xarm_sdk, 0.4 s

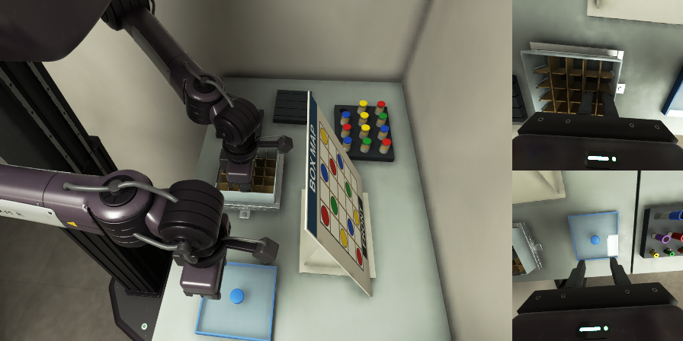R 276 -229 142, -1 0 -100, -1 -100 0, 46. L 287 17 44, 0 0 -100, -1 -100 0, 16. Base. Camera 392 -420 708, -11 58 -80, 99 11 -5
right.set_servo_cartesian([276.2, -228.6, 141.8, -179.8, 0.3, -0.4])
right.set_gripper_position(354)
left.set_servo_cartesian([287.1, 16.7, 44.2, 179.9, -0.1, -0.3])
left.set_gripper_position(127)
base.move(0.0, 0.0, 0.0)

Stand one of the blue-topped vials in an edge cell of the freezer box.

right.set_servo_cartesian([275.9, -228.7, 141.9, -179.8, 0.3, -0.4])
left.set_servo_cartesian([286.8, 17.5, 59.2, 179.9, -0.4, -0.3])
left.set_gripper_position(131)
base.move(-0.2, 0.1, 0.0)
